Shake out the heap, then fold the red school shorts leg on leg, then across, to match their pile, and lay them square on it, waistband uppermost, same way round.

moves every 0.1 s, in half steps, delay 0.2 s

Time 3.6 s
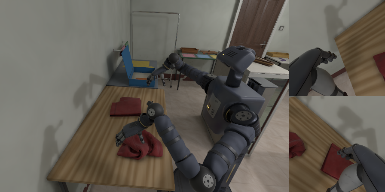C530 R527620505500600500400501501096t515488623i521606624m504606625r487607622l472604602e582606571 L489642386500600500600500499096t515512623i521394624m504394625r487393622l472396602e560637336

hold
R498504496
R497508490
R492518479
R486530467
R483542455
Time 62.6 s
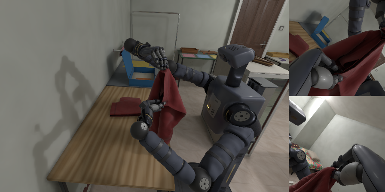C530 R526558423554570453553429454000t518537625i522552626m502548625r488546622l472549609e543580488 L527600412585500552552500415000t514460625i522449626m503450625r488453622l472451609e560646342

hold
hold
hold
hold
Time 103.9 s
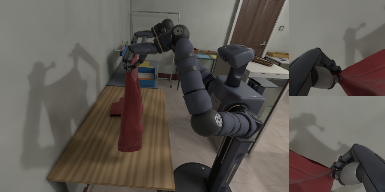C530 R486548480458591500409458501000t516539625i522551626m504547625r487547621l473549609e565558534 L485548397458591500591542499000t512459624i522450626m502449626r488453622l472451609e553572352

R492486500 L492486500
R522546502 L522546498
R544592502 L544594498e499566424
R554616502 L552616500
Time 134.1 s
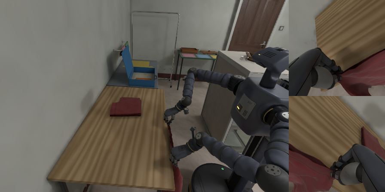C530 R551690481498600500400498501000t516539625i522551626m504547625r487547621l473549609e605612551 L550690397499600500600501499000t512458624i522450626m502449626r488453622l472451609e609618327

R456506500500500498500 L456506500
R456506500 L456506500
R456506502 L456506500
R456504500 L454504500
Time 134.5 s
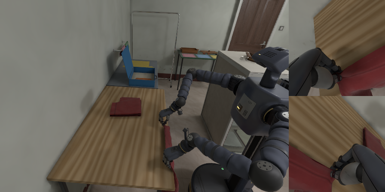C530 R541692481501600500400501501000t516539625i522551626m504547625r487547621l473549609e602613547 L540692397500600500600500499000t512458624i522450626m502449626r488453622l472451609e606619331

R456504500 L456504500e482496520
R454504500e484498476 L456504500
R454504502 L454504498
R454504500 L454504500
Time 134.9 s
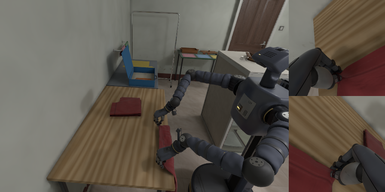C530 R532693481500600500400500501000t516539625i522551626m504547625r487547621l473549609e599614543 L532693397500600500600500499000t512458624i522450626m502449626r488453622l472451609e602619335

R454504500 L454504498
R454504500 L454504500
R454504502 L454502500
R454502502 L454502500
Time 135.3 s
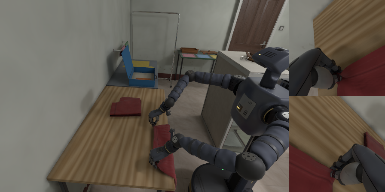C530 R522694481500600500400500501000t516539625i522551626m504547625r487547621l473549609e596615537 L522694397500600500600500499000t512458624i522450626m502449626r488453622l472451609e598620341

R454500500 L454502500
R458502500 L458502500
R464500500e488500472 L464500498
R474500500 L474500500
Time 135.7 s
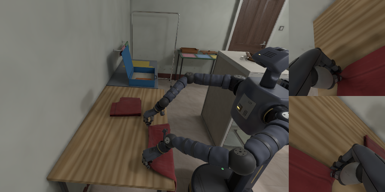C530 R512695481500600500400500501000t516539625i522551626m504547625r487547621l473549609e593617531 L511695397500600500600500499000t512458624i522450626m502449626r488453622l472451609e595621347

R484498500 L484498500
hold
R498500502 L496498500
hold
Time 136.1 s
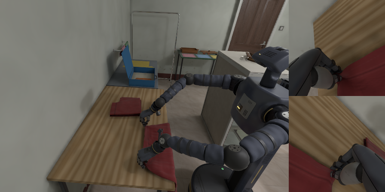C530 R508695481500600500400500501000t516539625i522551626m504547625r487547621l473549609e592617528 L507695397500600500600500499000t512458624i522450626m502449626r488453622l472451609e593622350

hold
hold
hold
hold
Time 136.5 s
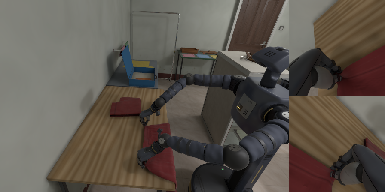C530 R508695481500600500400500501000t516539625i522551626m504547625r487547621l473549609e592617528 L507695397500600500600500499000t512458624i522450626m502449626r488453622l472451609e593622350

hold
L500500500
hold
hold
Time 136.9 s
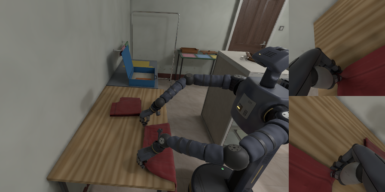C530 R508695481500600500400500501000t516539625i522551626m504547625r487547621l473549609e592617528 L507695397500600500600500499000t512458624i522450626m502449626r488453622l472451609e593622350

hold
hold
hold
hold
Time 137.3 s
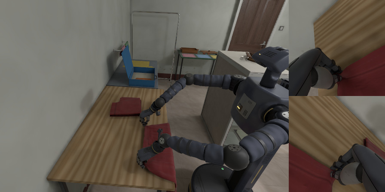C530 R508695481500600500400500501000t516539625i522551626m504547625r487547621l473549609e592617528 L507695397500600500600500499000t512458624i522450626m502449626r488453622l472451609e593622350

hold
hold
hold
hold
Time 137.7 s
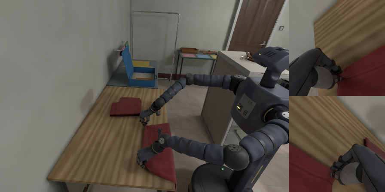C530 R508695481500600500400500501000t516539625i522551626m504547625r487547621l473549609e592617528 L507695397500600500600500499000t512458624i522450626m502449626r488453622l472451609e593622350

hold
hold
hold
hold
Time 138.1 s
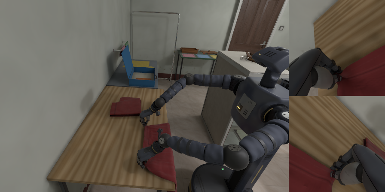C530 R508695481500600500400500501000t516539625i522551626m504547625r487547621l473549609e592617528 L507695397500600500600500499000t512458624i522450626m502449626r488453622l472451609e593622350

hold
hold
hold
hold
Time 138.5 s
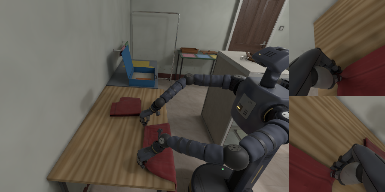C530 R508695481500600500400500501000t516539625i522551626m504547625r487547621l473549609e592617528 L507695397500600500600500499000t512458624i522450626m502449626r488453622l472451609e593622350

hold
hold
hold
hold
hold
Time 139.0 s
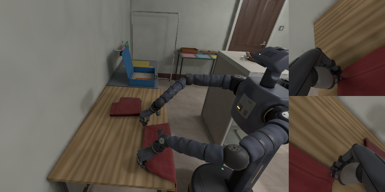C530 R508695481500600500400500501000t516539625i522551626m504547625r487547621l473549609e592617528 L507695397500600500600500499000t512458624i522450626m502449626r488453622l472451609e593622350

hold
hold
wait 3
B505500500
B515500500
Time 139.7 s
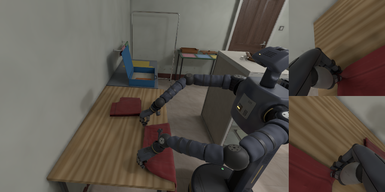C530 R508695481500600500400500501000t516539625i522551626m504547625r487547621l473549609e592617528 L507695397500600500600500499000t512458624i522450626m502449626r488453622l472451609e593622350

B527500500
B538500500
B547500500
B554500500
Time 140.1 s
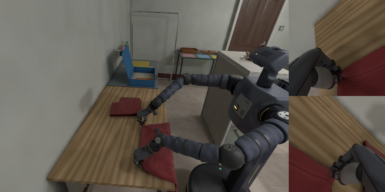C530 R498694481500600500400500501000t516539625i522551626m504547625r487547621l473549609e581617528 L497694397500600500600500499000t512458624i522450626m502449626r488453622l472451609e583622350

B559500500
B562500500
B563500500
B560500500
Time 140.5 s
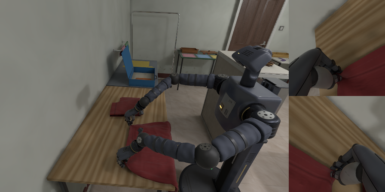C530 R473694481500600500400500501000t516539625i522551626m504547625r487547621l473549609e557617528 L472694397500600500600500499000t512458624i522450626m502449626r488453622l472451609e558622351

B555500500
B547500500
B538500500
B527500500
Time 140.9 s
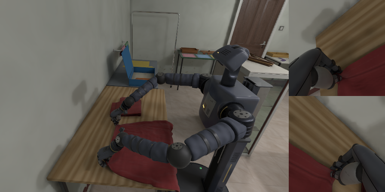C530 R448695482500600500400500501000t516539625i522551626m504547625r487547621l473549609e533617529 L447695397500600500600500499000t512458624i522450626m502449626r488453622l472451609e534622351

B515500500
hold
R506494500500500500500
hold
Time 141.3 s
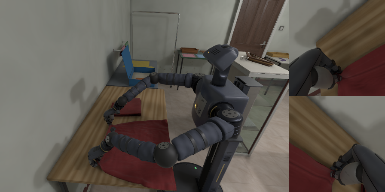C530 R440695482500600500400500501000t516539625i522551626m504547625r487547621l473549609e525617529 L440695398500600500600500499000t512458624i522450626m502449626r488453622l472451609e527622351

hold
hold
R498502500
hold
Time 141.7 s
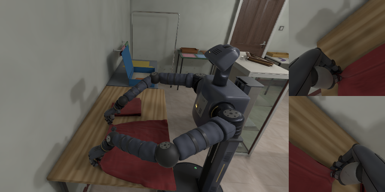C530 R441695482500600500400500501000t516539625i522551626m504547625r487547621l473549609e525617529 L440695398500600500600500499000t512458624i522450626m502449626r488453622l472451609e527622351

hold
hold
hold
R498500500 L496500500
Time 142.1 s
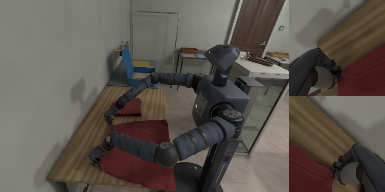C530 R441695482500600500400500501000t516539625i522551626m504547625r487547621l473549609e525617528 L440695398500600500600500499000t512458624i522450626m502449626r488453622l472451609e527622351

R496502502 L494500502
R490504502 L488502504
R486506504 L482506506
R482508506 L478508506
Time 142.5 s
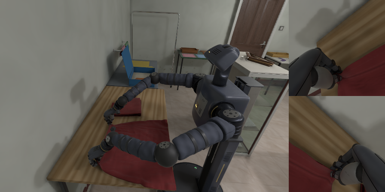C530 R440695482500600500400500501000t516539625i522551626m504547625r487547621l473549609e525618528 L439695398500600500600500499000t512458624i522450626m502449626r488453622l472451609e526622353

R482510506 L478510506
R484510506 L480512506
R488512506 L480512508
R488512508 L480512508
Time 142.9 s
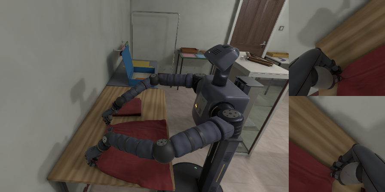C530 R436697483500600499400500501000t516539625i522551626m504547625r487547621l473549609e524620525 L434698399500600500600500499000t512458624i522450626m502449626r488453622l472451609e524624358

R490512508 L482512506
R494510506 L488510504
R496506504 L492506502
R498502502
